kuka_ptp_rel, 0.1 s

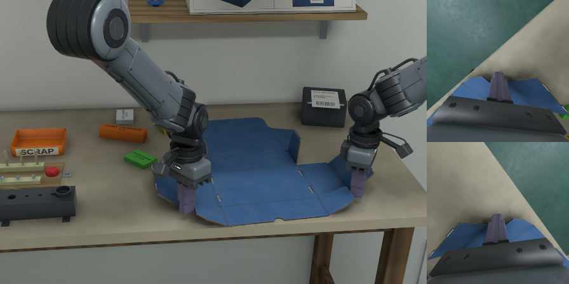R joints -37 20 -30 91 6 -50 -24, 74 -194 30, 0 -1 -100, -82 58 0, 0. L joints -35 23 -34 91 5 -50 -19, 74 191 30, 0 0 -100, 82 57 0, 0. Torso joints 727. Base. Camera -969 351 746, 87 -18 -47, -19 -98 2

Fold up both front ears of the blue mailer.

R: PTP_REL {A1 -0.38, A2 0.29, A3 -1.16, A4 2.00, A5 1.65, A6 -1.52, A7 -0.45}
R: GRIP(1.2)
L: PTP_REL {A1 -0.31, A2 0.25, A3 -1.10, A4 2.03, A5 1.57, A6 -1.62, A7 -0.43}
L: GRIP(0.4)
